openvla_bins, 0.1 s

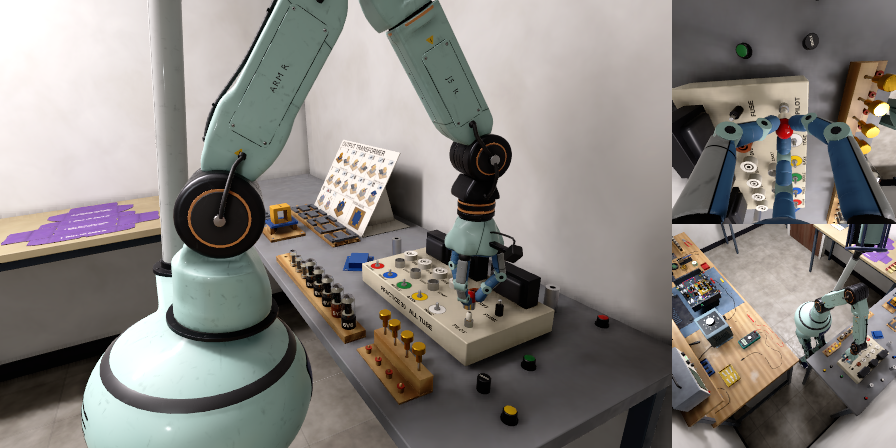R 242 127 724, 5 94 33, -99 0 16, 14, tips 0 -14 146, 13 7 146, -14 8 146. Base. Camera 493, -5 -94 -33

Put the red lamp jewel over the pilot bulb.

128 130 128 128 128 128 1 128 128 128 128 128 128 128 128 128 128 128 128
